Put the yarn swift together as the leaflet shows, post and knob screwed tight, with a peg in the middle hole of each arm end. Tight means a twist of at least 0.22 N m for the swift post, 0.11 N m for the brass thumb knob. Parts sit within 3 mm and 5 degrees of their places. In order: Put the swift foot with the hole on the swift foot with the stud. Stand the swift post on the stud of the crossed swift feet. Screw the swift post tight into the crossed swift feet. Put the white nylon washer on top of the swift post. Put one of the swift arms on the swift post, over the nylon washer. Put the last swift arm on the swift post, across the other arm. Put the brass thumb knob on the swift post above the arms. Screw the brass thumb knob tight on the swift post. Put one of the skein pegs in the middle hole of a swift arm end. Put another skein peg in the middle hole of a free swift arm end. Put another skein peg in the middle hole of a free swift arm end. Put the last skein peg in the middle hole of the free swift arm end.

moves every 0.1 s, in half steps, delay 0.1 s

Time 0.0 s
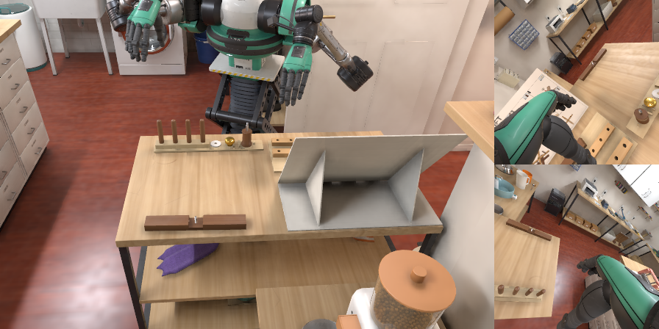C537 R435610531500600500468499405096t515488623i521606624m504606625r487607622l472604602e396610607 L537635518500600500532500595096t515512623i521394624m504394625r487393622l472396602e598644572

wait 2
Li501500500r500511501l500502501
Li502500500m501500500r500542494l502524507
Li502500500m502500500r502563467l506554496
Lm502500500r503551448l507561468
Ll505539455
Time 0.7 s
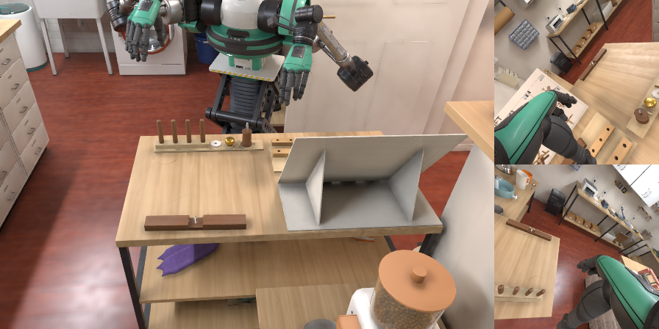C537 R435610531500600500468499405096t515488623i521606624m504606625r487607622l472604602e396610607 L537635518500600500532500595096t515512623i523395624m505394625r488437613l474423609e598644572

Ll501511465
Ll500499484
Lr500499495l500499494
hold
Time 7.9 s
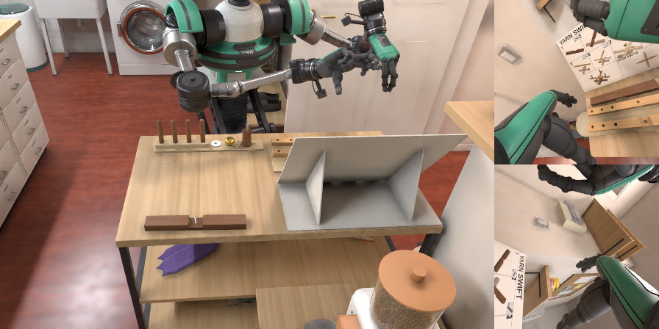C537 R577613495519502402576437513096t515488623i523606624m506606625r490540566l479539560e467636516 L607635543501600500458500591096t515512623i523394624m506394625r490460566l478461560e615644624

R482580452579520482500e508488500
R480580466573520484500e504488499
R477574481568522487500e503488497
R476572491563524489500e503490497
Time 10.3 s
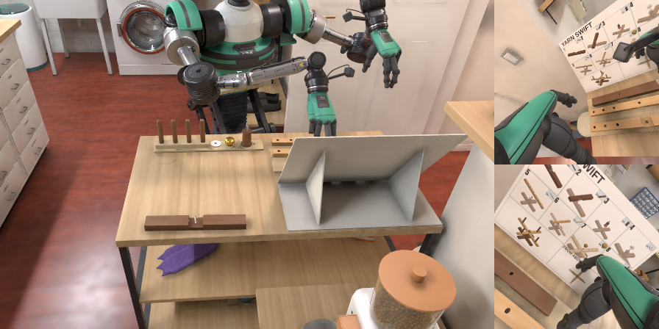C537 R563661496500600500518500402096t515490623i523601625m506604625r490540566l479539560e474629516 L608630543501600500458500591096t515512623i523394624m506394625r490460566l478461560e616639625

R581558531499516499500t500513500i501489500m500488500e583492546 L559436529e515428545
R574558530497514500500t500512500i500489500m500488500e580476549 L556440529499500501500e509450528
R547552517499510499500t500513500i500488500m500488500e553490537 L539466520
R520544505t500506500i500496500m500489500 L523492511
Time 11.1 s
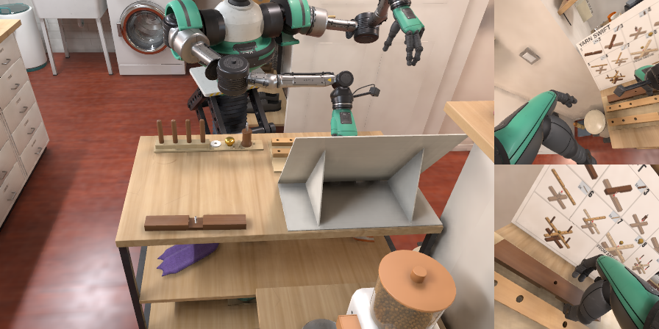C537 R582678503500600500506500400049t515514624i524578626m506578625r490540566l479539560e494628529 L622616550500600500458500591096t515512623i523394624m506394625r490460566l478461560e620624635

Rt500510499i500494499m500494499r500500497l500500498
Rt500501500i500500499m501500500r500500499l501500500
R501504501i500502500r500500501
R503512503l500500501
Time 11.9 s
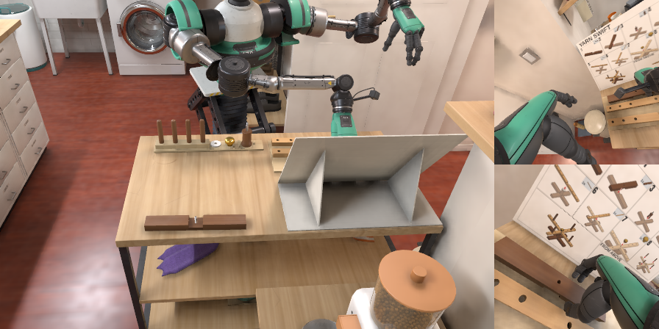C537 R583682503500600500506500400045t515517624i524577625m507576625r490540566l478539560e495630530 L623616551500600500458500591096t515512623i523394624m506394625r490460566l478461560e620624635

R500506494
R500510500
R500512503
R500508503
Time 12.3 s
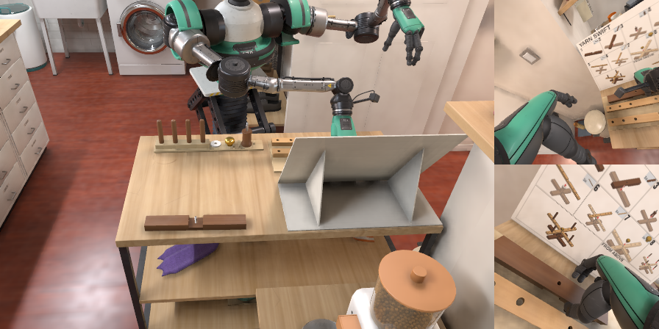C537 R583683502500600500506500400045t515517624i524577625m507576625r490540566l478539560e495630530 L622616551500600500458500591096t515512623i523394624m506394625r490460566l478461560e620624635

hold
R500500500
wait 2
Rt500504500i500497500m500497500
Rt500509500i500492500m500492500
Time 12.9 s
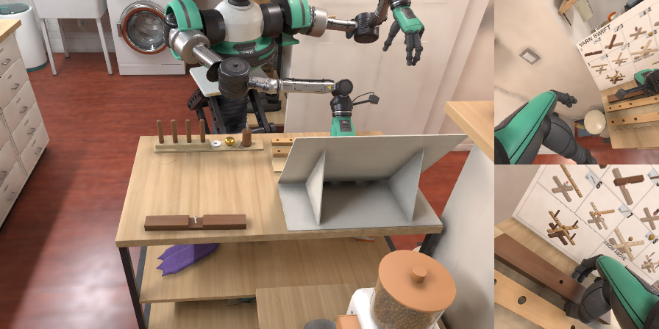C537 R583684502501600500506500400045t515517624i524577625m507576625r490540566l478539560e495631530 L622616551500600500458500591096t515512623i523394624m506394625r490460566l478461560e620624635

Rt500502500i500497500m500498500
Rt501512498i499495499m499495499r500500499l501500499
Rt502525493i499489497m499489496r500500497l501500497
Rt504538485i498482495m499482493
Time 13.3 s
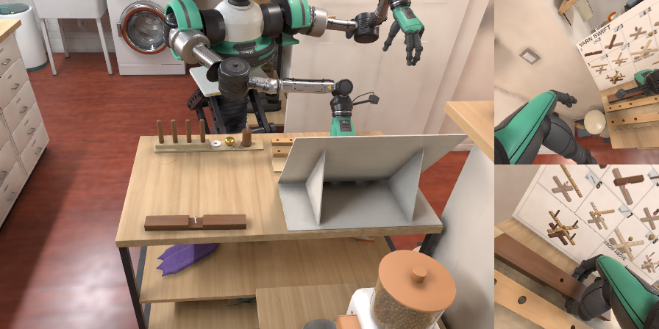C537 R583684502501600500506500400033t515524624i523571625m506572625r490540566l479539559e495631530 L622616551500600500458500591096t515512623i523394624m506394625r490460566l478461560e620624635

R500496500t504537484i498481494m499480492r500500497l501500497
R499482501t504537484i498480494m499480492r500500497l501500497
R499468501t504536485
R500462500r500500497l500500498
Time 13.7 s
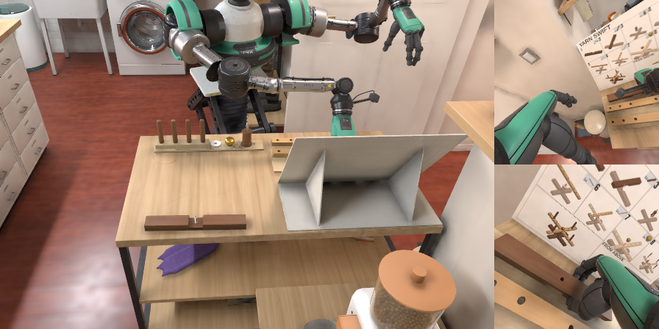C537 R583682502501600500506500400030t515526624i523571625m506571625r490540561l479539555e495630530 L623616550500600500458500591096t515512623i523394624m506394625r490460566l478461560e620624635

R500464500r500501497l500500498
R500478500
Rt503534486i498481495m500481493r500501498l500501498
R500498500
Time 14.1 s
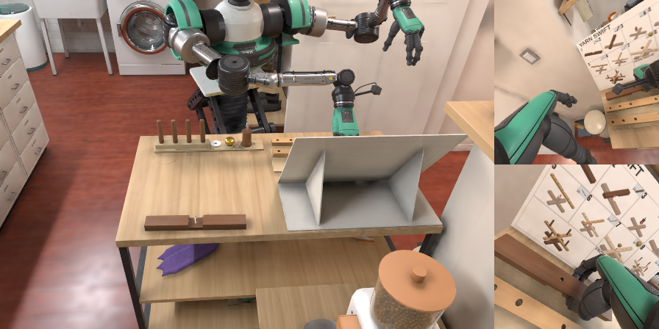C537 R583677502500600500506500400030t515526624i523571625m506571625r490541558l479539553e495628529 L622616551500600500458500591096t515512623i523394624m506394625r490460566l478461560e620624635

Rt503533487i498482495m500482493r500501498
Rt503532488l500501499
Rt502531488i498483495m499483494r499501499
R493486502r499501499l500501499
R483462500499504499500t502530489i499484495e487470482
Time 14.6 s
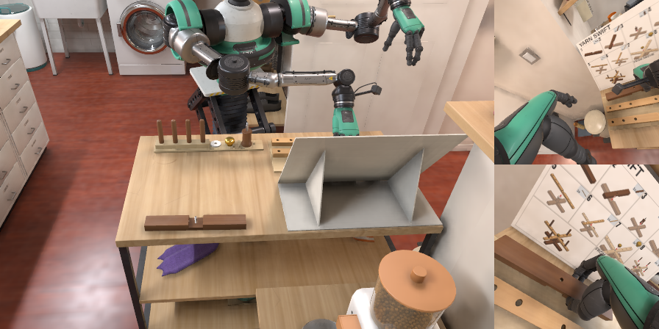C537 R583676502500600500506500400030t515526624i523570625m507571625r490542557l478541551e495628529 L622616551500600500458500591096t515512623i523394624m506394625r490460566l478461560e620624635

R458452498499514499500r500501499e470460468
R424460499500526500500e450464457 L499498501
R401472499500532500500i498484496m500484494e434472453
R394476498500534500500e430478457
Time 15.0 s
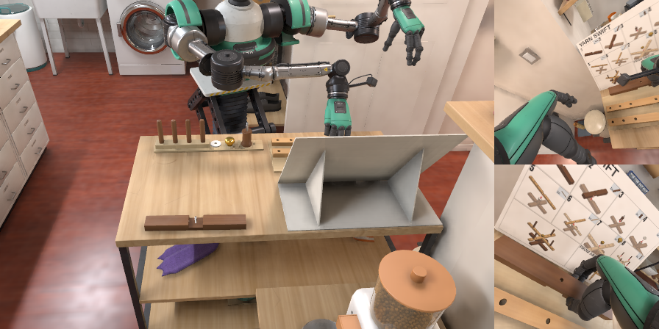C537 R573669502501600499495499400030t515526624i524570625m506571625r490543556l478541551e488621523 L623616551500600500458500591096t515512623i523394624m506394625r490460566l478461560e620625635

R392476496501536501500e431470465
R394476498501536501500e432452470
R394476498500536500500e432438476
R392478499500536500500t503529490i498485496e430434483
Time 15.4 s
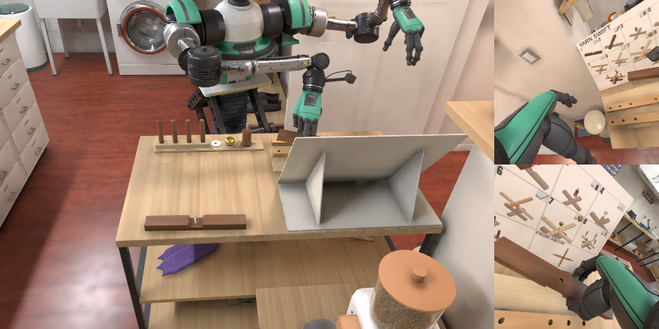C537 R548663501502600498467499406030t515526624i524570625m507571625r490543556l478541551e469610513 L622616551500600500458500591096t515512623i523394624m506394625r490460566l478461560e620624635

R392478499501536501500e433432491
R394478498501536501500e432432498
R393486502501534501500e432432504
R394500509501532501500e435436513
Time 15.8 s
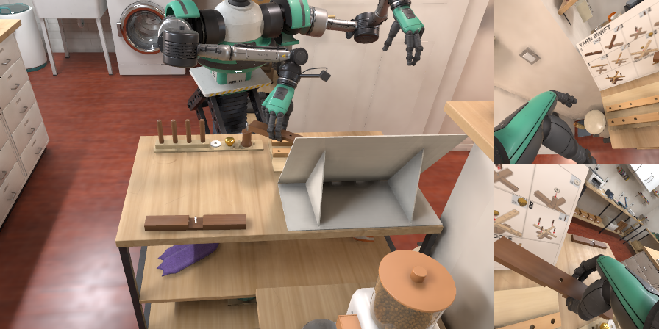C537 R528659501503600497446499416030t515525624i523570625m507571625r490543556l478541551e457600512 L622616551500600500458500591096t515512623i523394624m506394625r490460566l478461560e620625635

R397514509501530501500t503531489e438446515
R398524505501528501500e435476510
R402524489500526500500t503531488i498484495e428500506
R409516462500528500500
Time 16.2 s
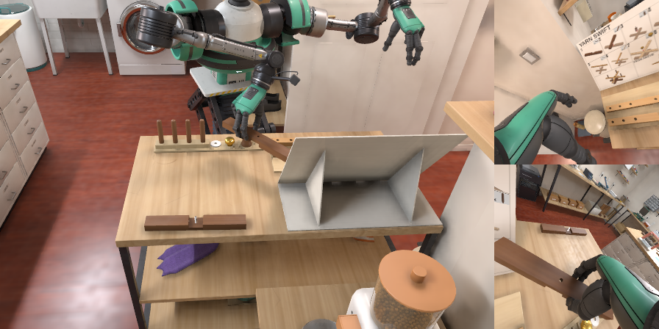C537 R505662503502600497429499430030t515525624i523570625m507571625r490543556l478541551e442589515 L623616551500600500458500591096t515512623i523394624m506394625r490460566l478461560e620624635

R424510435500530500500
R443510415499532501500t504533487i499483495m499483494
R457512406499534501500
R466510400499534501500e506514494
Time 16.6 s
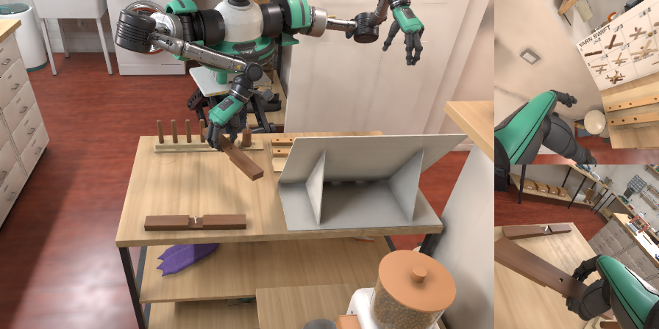C537 R488665490502600496415500447030t515525624i523570625m507571625r490543556l478541551e429593515 L622616551500600500458500591096t515512623i523394624m506394625r490460566l478461560e620624635

R467512399499532501500e518510493
R467512399497532500500
R468510400497532500500
R467510402497534500500
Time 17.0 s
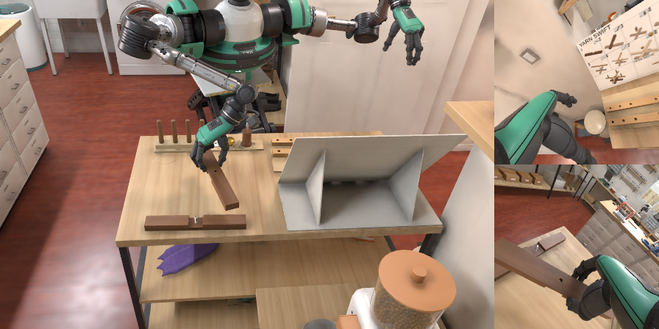C537 R481668468501600496405499470030t515525624i524570625m507571625r490543556l478541551e432596514 L622616551500600500458500591096t515512623i523394624m506394625r490460566l478461560e620624635

R470520407497530500500t504532488i497484495m498483494
R474534417497526500500
R482542441497518500500
R492542473497508500500
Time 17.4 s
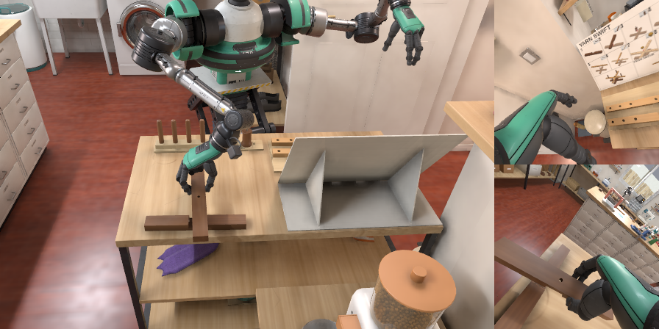C537 R473673448499600496400499493030t515525624i523570625m506570625r490543556l478541551e442604511 L622616551500600500458500591096t515512623i523394624m506394625r490460566l478461560e620624635

R500532494
R503514500497500500500
hold
hold
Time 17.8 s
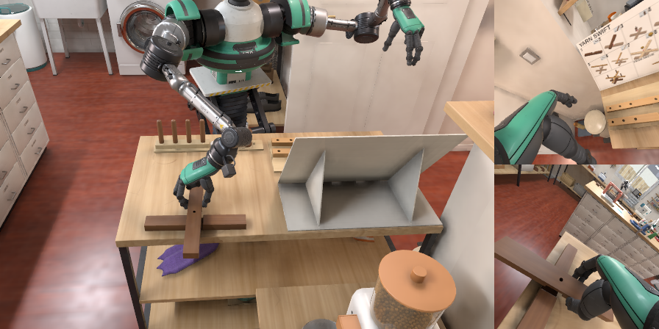C537 R472680444499600495400499497030t515525624i523570625m506570625r490543556l478541551e446609510 L622616551500600500458500591096t515512623i523394624m506394625r490460566l478461560e620624635

hold
hold
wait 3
R501498499496500499500
R503500497493498499500
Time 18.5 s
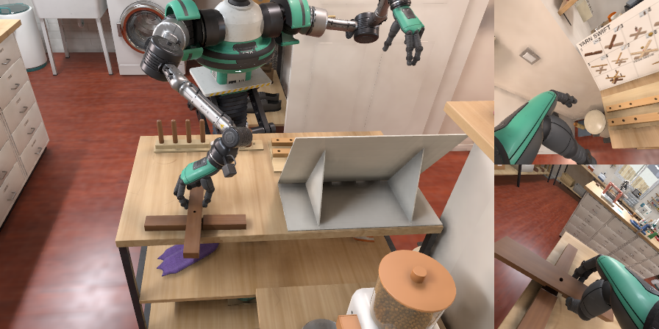C537 R473680444499600494400499497030t515525624i523570625m506570625r490543556l478541551e446609510 L622616551500600500458500591096t515512623i523394624m506394625r490460566l478461560e620624635

R501502499
R501504499496498499500
R501506499
R500510500t502533487m500484494
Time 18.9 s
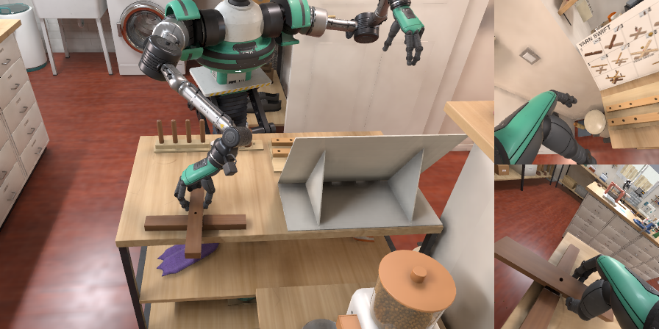C537 R473681443500600491400500495030t515525624i523570625m506570625r490543556l478541551e445609510 L622616551500600500458500591096t515512623i523394624m506394625r490460566l478461560e620624635

R499516501
R499520501
R500522500
R500520500
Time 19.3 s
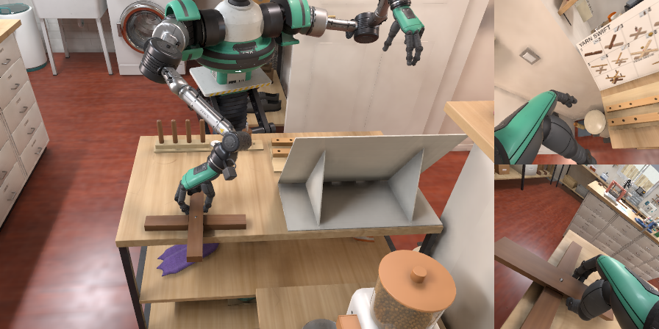C537 R473684443500600491400500495030t515525624i523570625m506570625r490543556l478541551e445611510 L622616551500600500458500591096t515512623i523394624m506394625r490460566l478461560e620624635

R500512500
hold
hold
R500500514
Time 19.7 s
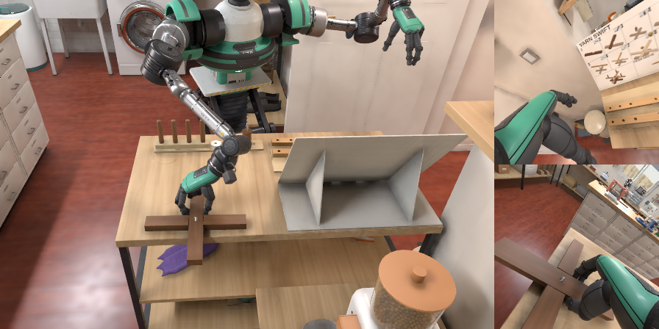C537 R473687443500600491400500496030t515525624i523570625m506570625r490543556l478541551e446612510 L622616551500600500458500591096t515512623i523394624m506394625r490460566l478461560e620624635

R499498530
R496498535
R495498537
R496498533e477486503
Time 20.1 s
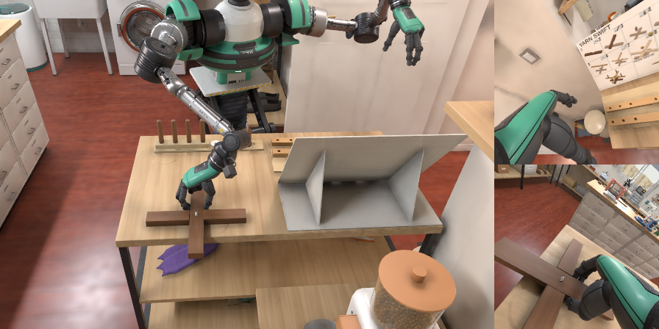C537 R473687450500600490400500495030t515525624i523570625m506570625r490543556l478541551e440610510 L622616551500600500458500591096t515512623i523394624m506394625r490460566l478461560e620624635

R498498528e484488502
R500500517500500500500e490494502
R500498506
hold
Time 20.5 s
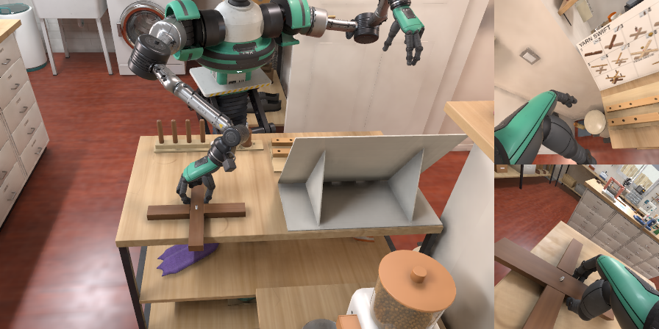C537 R472687454500600490400500495030t515525624i523570625m506570625r490543556l478541551e438608511 L622616551500600500458500591096t515512623i523394624m506394625r490460566l478461560e620625635

hold
Rt502525492i499487497m499488496
Rt501509498i500496499m500496499
Rt500499500i500501500m500501500
Rt500499500i500501500
Rt500499500i500502500m500502500
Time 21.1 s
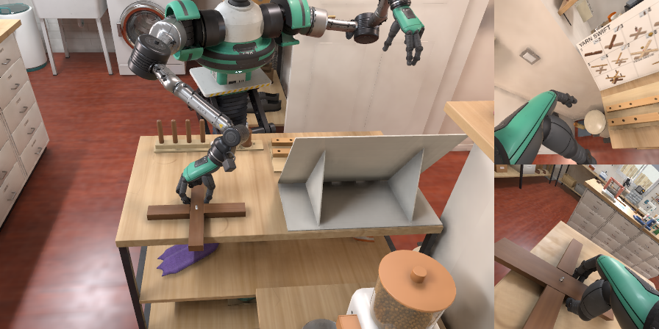C537 R472687454500600490400500495033t515523624i523571625m506572625r490543556l478541551e438608511 L622616551500600500458500591096t515512623i523394624m506394625r490460566l478461560e620625635

Rt500498500i500502500m500502500
Rt500494500i500506500m500505500r500499501l500499501
Rt500491500i500507500m500506500r500499502
Rt500494500i500504500m500504500r500500505l500499504
Rr500499504
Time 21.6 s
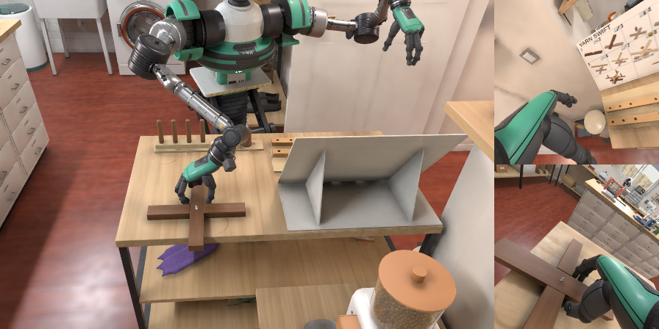C537 R472686454500600490400500495047t514516624i523578625m506578625r490542557l478541552e438608511 L622616551500600500458500591096t515512623i523394624m506394625r490460566l478461560e620625635

R499496501r500499507l501499506
R502474507500498500500t501500500
R507450515500492500500r500499504l501499504
R518446536501482501500r500500502
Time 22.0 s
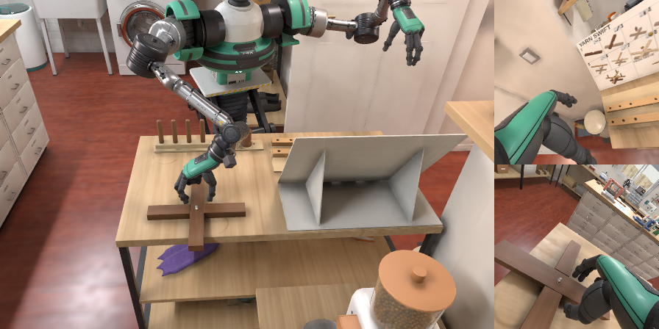C537 R473681456501600490400500493048t515515624i523578625m506579625r490540565l479539558e435606511 L622616550500600500458500591096t515512623i523394624m506394625r490460566l478461560e620625635

R527454559503470500500
R532466570503464500500e472466512
R534474571503464500500
R534478571504464501500
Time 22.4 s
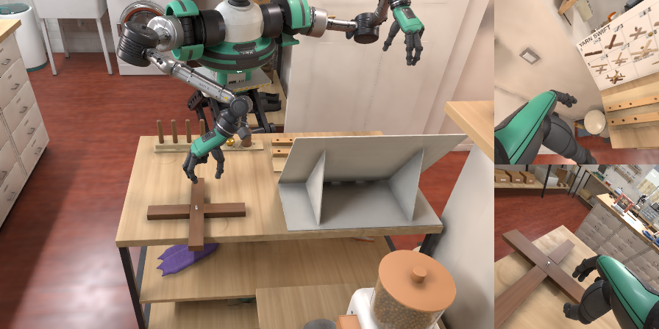C537 R479674468502600491404500472048t515515624i523578625m506579625r490541566l479539559e430600513 L622616551500600500458500591096t515512623i523394624m506394625r490460566l478461560e620625635

R533480573504464501500
R533480573504464501500
R532478570504464501500
R534478571504464501500e500478506
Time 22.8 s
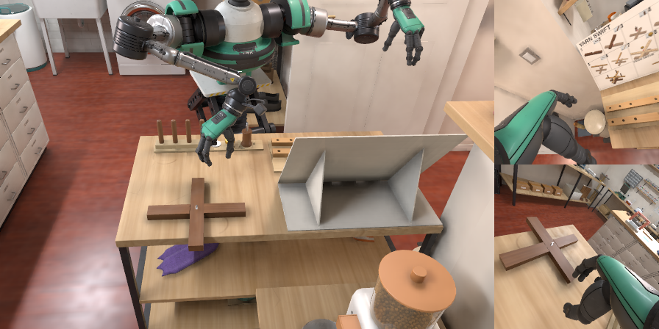C537 R486669484503600494416500446048t515515624i523578625m506579625r490541566l479539559e427597515 L622616551500600500458500591096t515512623i523394624m506394625r490460566l478461560e620625635

R534478571501464501500
R534478571501464501500
R534480571504464501500
R534478571504464501500
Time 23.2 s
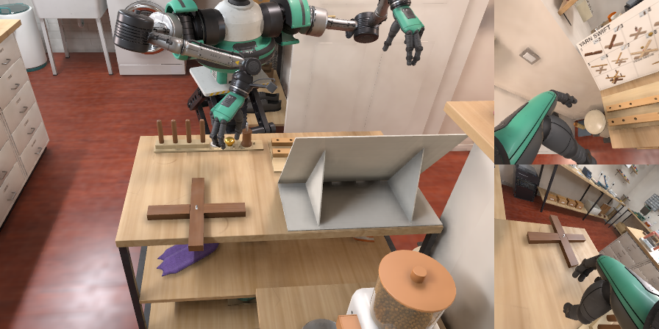C537 R493665500503600496433499425048t515515624i523578625m506579625r490541566l479539559e428593516 L622616551500600500458500591096t515512623i523394624m506394625r490460566l478461560e620624635

R534478571503464503500
R534478571501464501500e524476504
R534478571501464501500e528474505
R532478570503464503500e530478504
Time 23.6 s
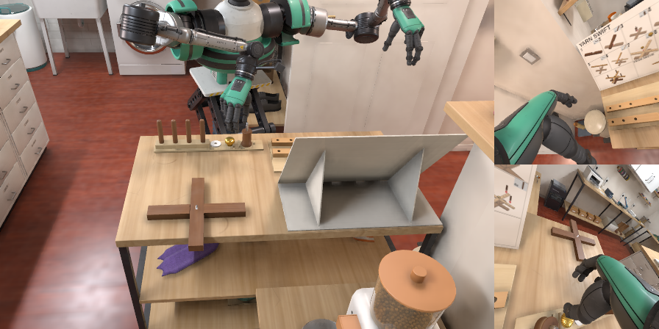C537 R501660515502600498456499410048t515515624i523578625m506579625r490541566l479539559e433589516 L622616551500600500458500591096t515512623i523394624m506394625r490460566l478461560e620624635

R531482566503466503500e531482502
R521506545501478501500e530494498
R510528521501490499500
R503524506501496499500
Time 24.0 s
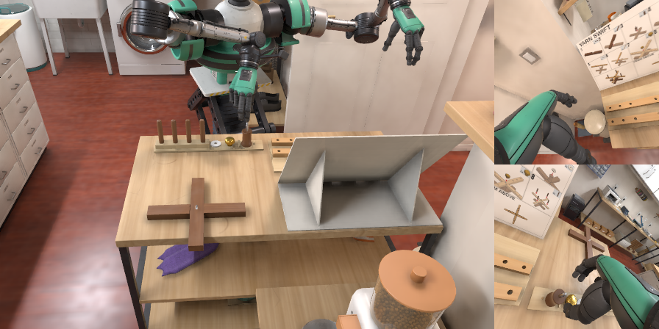C537 R507659527501600499475499403048t515515624i523578625m506579625r490541566l479539559e440585517 L622616551500600500458500591096t515512623i523394624m506394625r490460566l478461560e620625635

hold
hold
hold
R499522501t500502500i501498500m500498500
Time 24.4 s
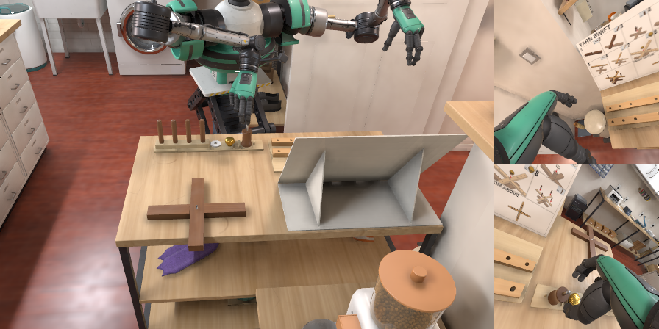C537 R507661528501600499477500403048t515515624i523578625m506579625r490541566l479539559e441586516 L622616551500600500458500591096t515512623i523394624m506394625r490460566l478461560e620624635

R497546500t500506500i500497500m500497500
R499558499t500502500i500498500m500498500
R500560500t500507499i500497499m500497499
R500550500t500499500i501500500m500501500e523520494
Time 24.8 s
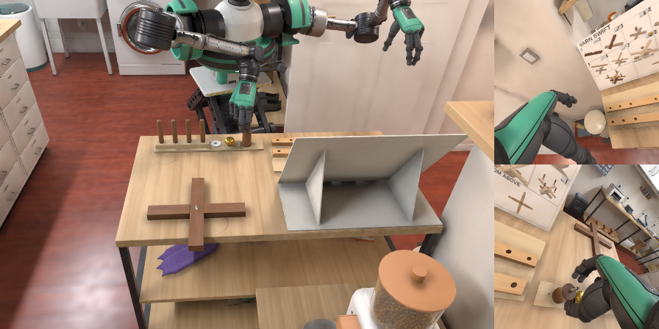C537 R506671527501600499476500403042t515518624i523576625m506576625r490541566l479539559e443590514 L622616551500600500458500591096t515512623i523394624m506394625r490460566l478461560e620624635

R499534501i500501500m500501500
R499516501
R500504500
hold
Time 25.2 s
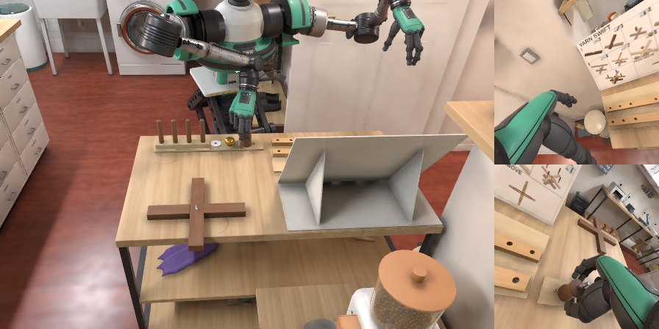C537 R506678528501600499477500403043t515518624i524576625m506577625r490541566l479539559e447594513 L622616551500600500458500591096t515512623i523394624m506394625r490460566l478461560e620625635

hold
Rt500503500i500498500m500498500
Rt500508500i500492500m500492500
Rt500511500i500489500m500489500
Rt500505499i500498500m500498500
Rt501517496i499493499m500493498r500500498l500501498
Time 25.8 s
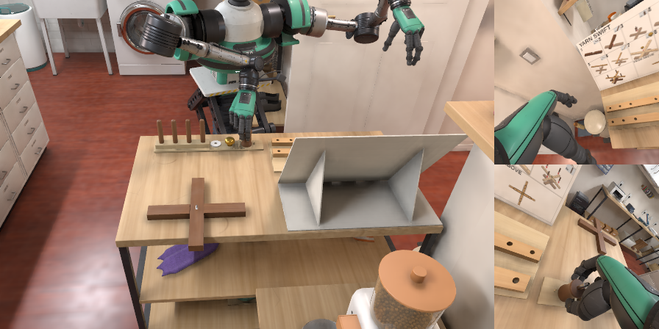C537 R507678527501600499477500403030t515525624i523569625m506570625r490541566l479539559e447594513 L622616551500600500458500591096t515512623i523394624m506394625r490460566l478461560e620625635

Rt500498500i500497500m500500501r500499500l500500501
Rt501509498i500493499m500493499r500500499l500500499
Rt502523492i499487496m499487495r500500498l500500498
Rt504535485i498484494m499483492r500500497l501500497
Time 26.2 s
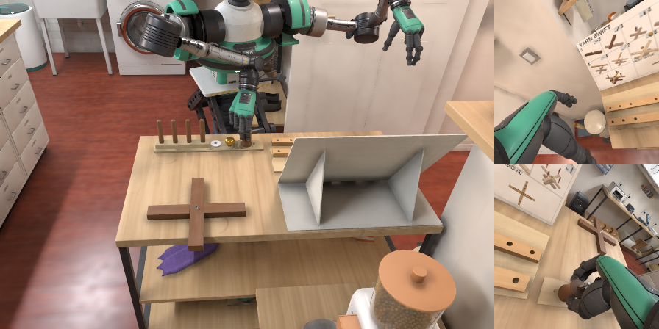C537 R506678527501600499476500403025t515527624i524567625m506567625r490540565l479539559e447594513 L622616551500600500458500591096t515512623i523394624m506394625r490460566l478461560e620625635

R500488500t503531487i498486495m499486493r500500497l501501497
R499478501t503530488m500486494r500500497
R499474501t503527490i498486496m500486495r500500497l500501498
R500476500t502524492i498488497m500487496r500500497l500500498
